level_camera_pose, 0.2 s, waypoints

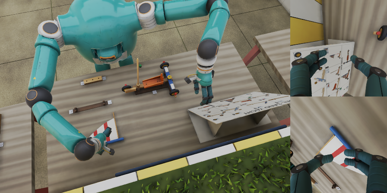R -193 848 134, 10 94 32, -42 33 -84, 23, tips 0 -21 129, 12 20 131, -12 20 130. L 250 711 301, 11 90 -41, -22 43 88, 59, tips 0 39 145, 12 -38 147, -12 -38 146. Base. Camera 1715, 0 92 39, 100 0 0
R452712283510594532458533416023t500500500i500500500m500500500 L563678325511590459478543588059t500500500i500500500m500500500 B500500500

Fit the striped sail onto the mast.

R457716282493595530522531407023i500500499 L563678325511590459478543588060i500499500m500499500 B500499500
